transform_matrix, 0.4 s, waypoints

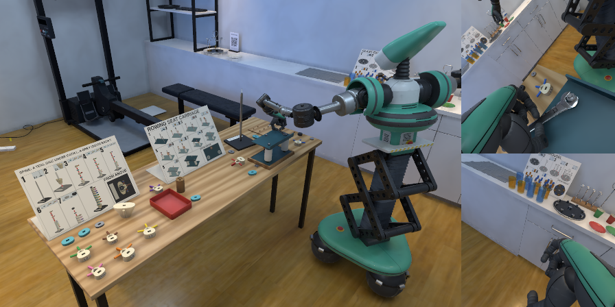R 546 -363 169, 27 22 -94, 64 -77 1, 34, tips 16 13 110, 15 80 110, 6 44 74, -10 40 66, -21 39 60. L 385 466 121, -1 0 -100, -14 99 0, 2, tips 18 -34 106, 18 -58 108, 7 -44 63, -10 -42 56, -22 -42 51. Base. Camera -1167 1261 940, 83 -27 -49, -30 -95 1
right matrix: 0.721 0.638 0.270 0.546 0.600 -0.770 0.217 -0.363 0.346 0.006 -0.938 0.169; gripper: 0.034; thumb: 0.016 0.013 0.110; index: 0.015 0.080 0.110; middle: 0.006 0.044 0.074; ring: -0.010 0.040 0.066; little: -0.021 0.039 0.060
left matrix: -0.990 -0.143 -0.006 0.385 -0.143 0.990 -0.002 0.466 0.007 -0.001 -1.000 0.121; gripper: 0.002; thumb: 0.018 -0.034 0.106; index: 0.018 -0.058 0.108; middle: 0.007 -0.044 0.063; ring: -0.010 -0.042 0.056; little: -0.022 -0.042 0.051
base: 0.000 0.000 0.000

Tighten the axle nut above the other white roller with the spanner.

right matrix: 0.721 0.638 0.269 0.547 0.600 -0.770 0.217 -0.363 0.346 0.005 -0.938 0.169; middle: 0.006 0.044 0.075; ring: -0.010 0.040 0.065; little: -0.021 0.039 0.059
left matrix: -0.990 -0.143 -0.003 0.391 -0.143 0.990 -0.001 0.469 0.003 0.000 -1.000 0.121; gripper: 0.000; thumb: 0.018 -0.041 0.104; index: 0.019 -0.050 0.105; middle: 0.007 -0.045 0.063; ring: -0.010 -0.044 0.055; little: -0.021 -0.041 0.052
